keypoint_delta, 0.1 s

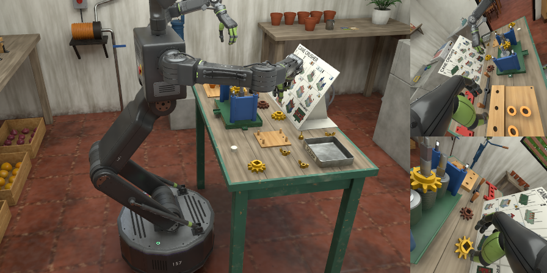R 338 707 1572, -2 100 -1, -4 1 100, 46, tips 15 16 124, 24 77 126, 6 77 125, -10 40 66, -22 39 59. L 113 556 1955, -1 100 -1, -70 0 71, 45, tips 15 -17 124, 24 -77 125, 6 -77 125, -10 -40 66, -21 -39 60. Base. Camera 1615, 0 50 86, 100 0 0

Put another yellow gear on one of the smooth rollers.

R505529499502500505502500496t500500500i500500500m500501500r500500500l501500499 L500500500496499502502500496t500500500i500500500m500500500r500500500l501500500 B500500500
